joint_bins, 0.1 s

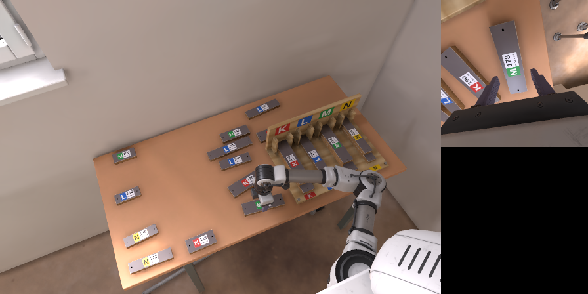R joints 52 81 -89 120 -97 96 164, 654 59 68, 0 -1 -100, -99 11 0, 66. Torso joints 688. Base. Camera 200 362 1322, 51 -17 -84, -38 -93 -5

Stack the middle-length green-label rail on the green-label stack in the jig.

128 128 128 128 128 128 128 154 128 128 128 128
